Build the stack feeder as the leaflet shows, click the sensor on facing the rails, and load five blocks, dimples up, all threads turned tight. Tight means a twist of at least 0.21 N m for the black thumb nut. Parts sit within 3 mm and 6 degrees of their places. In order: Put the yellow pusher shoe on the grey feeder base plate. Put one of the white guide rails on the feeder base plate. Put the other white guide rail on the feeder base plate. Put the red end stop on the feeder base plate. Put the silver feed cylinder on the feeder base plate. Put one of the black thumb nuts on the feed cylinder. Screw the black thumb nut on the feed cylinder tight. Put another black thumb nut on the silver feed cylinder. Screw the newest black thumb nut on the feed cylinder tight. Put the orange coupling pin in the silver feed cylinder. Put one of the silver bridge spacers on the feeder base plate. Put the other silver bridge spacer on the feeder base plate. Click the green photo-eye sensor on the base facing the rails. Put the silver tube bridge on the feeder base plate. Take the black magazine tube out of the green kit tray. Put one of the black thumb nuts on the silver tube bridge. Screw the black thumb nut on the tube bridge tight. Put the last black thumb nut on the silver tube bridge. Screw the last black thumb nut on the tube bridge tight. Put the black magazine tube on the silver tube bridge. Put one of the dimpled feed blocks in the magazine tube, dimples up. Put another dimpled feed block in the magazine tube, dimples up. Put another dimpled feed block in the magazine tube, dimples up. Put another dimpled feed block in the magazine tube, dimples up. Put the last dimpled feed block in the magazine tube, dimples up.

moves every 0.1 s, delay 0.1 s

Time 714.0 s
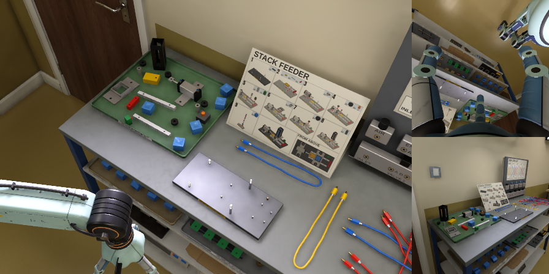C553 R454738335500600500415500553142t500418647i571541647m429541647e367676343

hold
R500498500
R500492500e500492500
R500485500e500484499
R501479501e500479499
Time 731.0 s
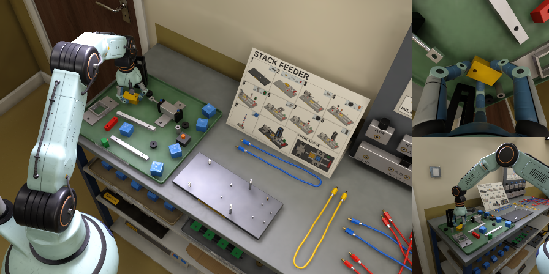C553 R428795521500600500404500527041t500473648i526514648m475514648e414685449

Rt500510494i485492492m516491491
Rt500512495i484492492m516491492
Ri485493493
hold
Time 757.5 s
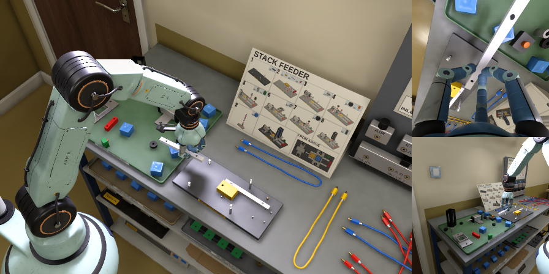C553 R488778440499600500556500583007t500483647i506507643m496507644e434657404

R541499458
R541499458499502499500
R541500458
R541500457500502499500
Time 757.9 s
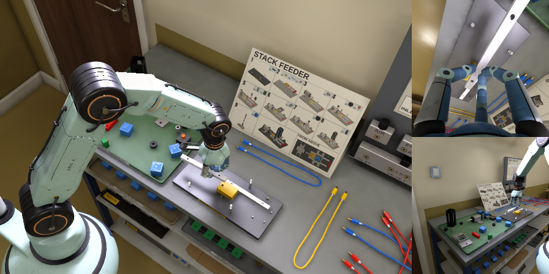C553 R509777419499600500558500581007t500483647i506507643m496507644e446661396

R540500459
R538505460499501500500
R534512465499502500500m518482483
R522521478
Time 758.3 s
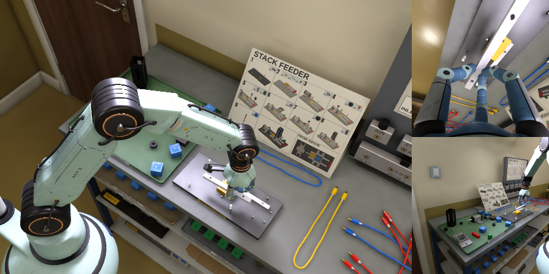C553 R525779401499600500560500580007t500483647i506507643m496507644e457667390

R509526492
R501518499
hold
hold
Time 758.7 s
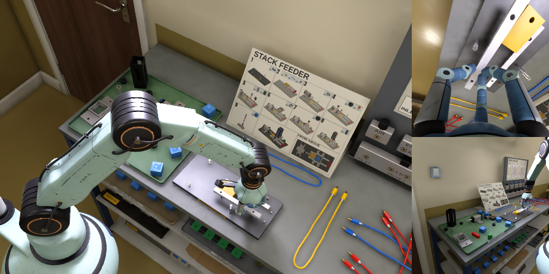C553 R529787397499600500561501580007t500483647i506507643m495507644e461671389

R500500500
hold
Rt501522489m518481483
hold
hold
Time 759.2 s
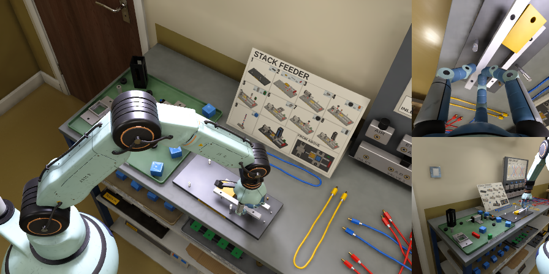C553 R530787397499600500561500580007t500483647i506507643m495507644e461671389

R500490500t500512495i491493494m510490493
R500480500t500501500i500501500m501500500
R500477500t500498499i502501500m498501500
R500479500t500497499i503502500m497502500
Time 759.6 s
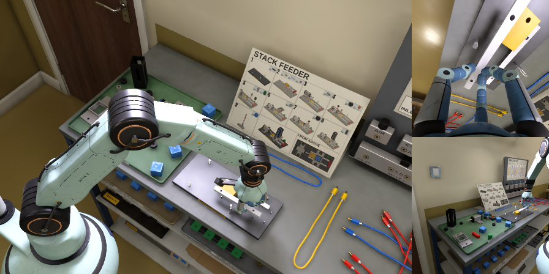C553 R529781397500600500561500580010t500481648i507507644m495507645e458668389

R500487500t500492499i509504501m488505501
Rt500492499i510504501m486505501
Rt500497500i510503502
Rt500501500m493502501
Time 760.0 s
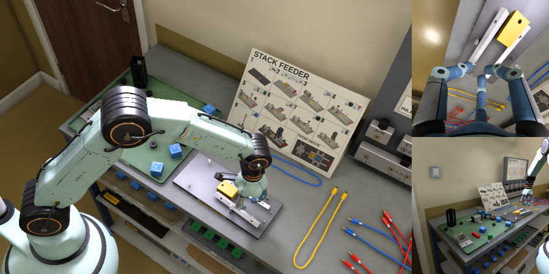C553 R529777397499600500561500580029t500473646i516511645m483512646e457667388

Ri504501501m497500501
hold
hold
R492504498500502500500
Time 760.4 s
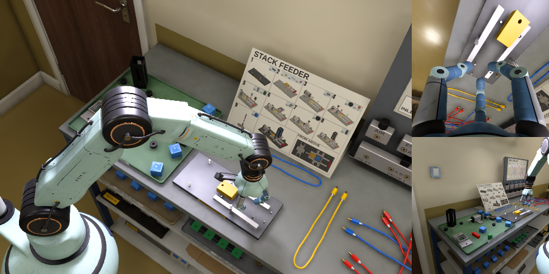C553 R529777397499600500561500580033t500475647i521512646m479513647e457667388

R485509497500503499500
R488516498500502499500
R495522499500501500500
R499516500
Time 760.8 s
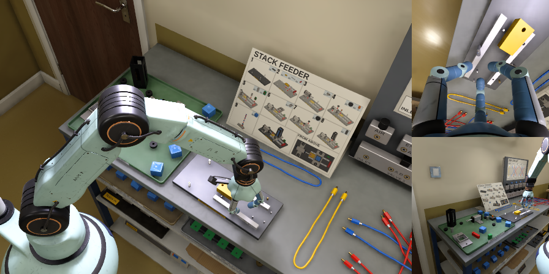C553 R525782396500600500563500578033t500475647i521512646m479512647e455666388

R500506500
hold
hold
hold
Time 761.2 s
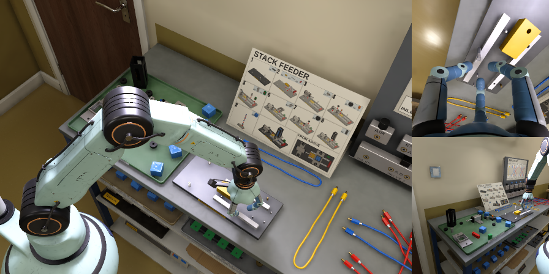C553 R525785396500600500563500578033t500475647i521512646m479512647e457668389

hold
R499507500500501500500
R497514501500501501500
R498517501
R499516500
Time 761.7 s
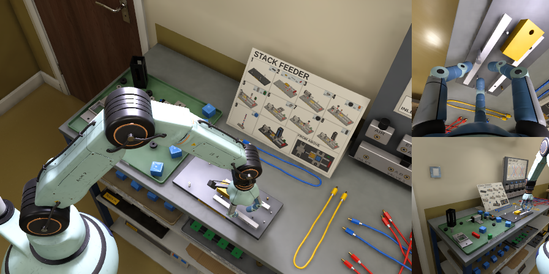C553 R524788396499600500564500577033t500475647i521512646m479512647e458669389

R499512500
R500508500
R500504500
hold
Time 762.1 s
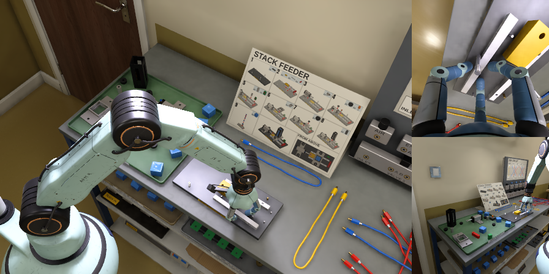C553 R524794396499600500564501577033t500475647i521512646m479512647e461671390

hold
hold
Rt500505500i497498500m504497500
hold
Rt500505500i497498500m504497500
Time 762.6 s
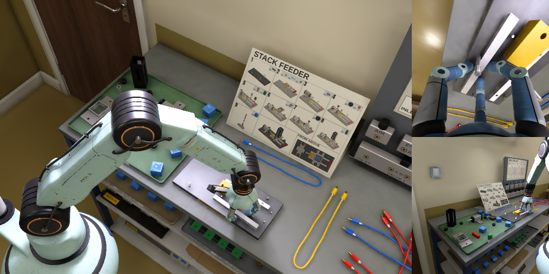C553 R524794396499600500564501577030t500477647i520512646m480511647e461671390

Rt500505500i497498500m505498500
Rt500505500i497498500m505498500
Rt500501500i497498501m505497500
Ri499499500m505496499
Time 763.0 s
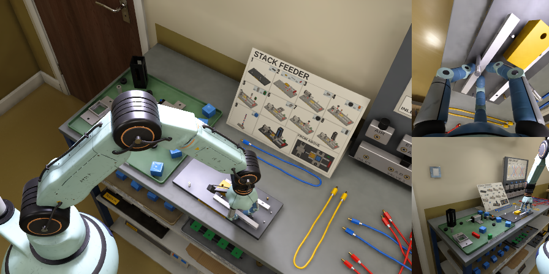C553 R524794396499600500564501577021t500482647i517510646m485510647e461671390

Rt500499499i501500500m506496499
Rt500502499i498499499m502498499
Rt500508497i492496497m506496496
Rt500513495i486492493m511492493
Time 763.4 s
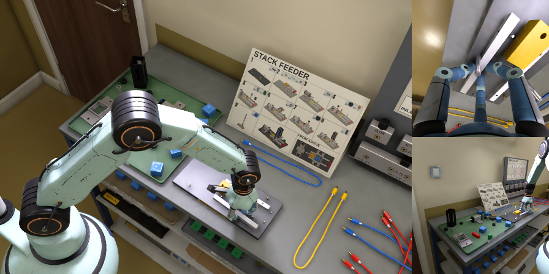C553 R524794396499600500564501577018t500481647i516509646m488508647e461671390

Rt500515493i485490491m515490490
Ri490491493m513489491
Rt500515493i495492496m507489494
Rt500514494i496492497m506489495
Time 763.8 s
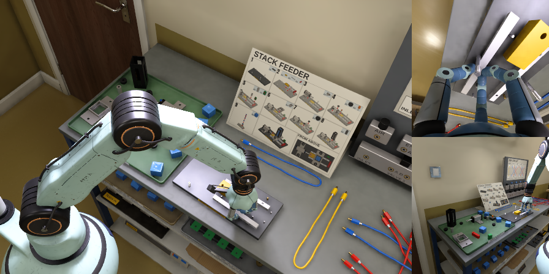C553 R524794396499600500564501577009t500482646i507507643m494507644e461671390

Ri496491497m505489495
hold
R500488501500503500500t500514493i497490496m505488494
R499467502500509500500
R494456506500518500500i491493494m510491493
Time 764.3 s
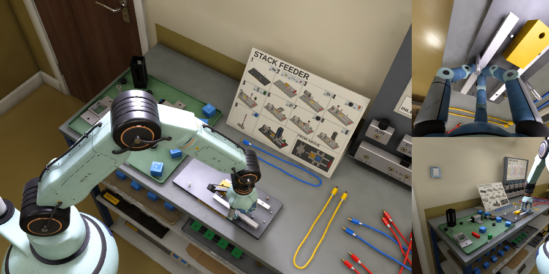C553 R524790397499600500567501574009t500482647i507506644m494507644e458668389

R487459514500527500500
R481470523500533500500
R476482530500535500500
R473492534500535500500
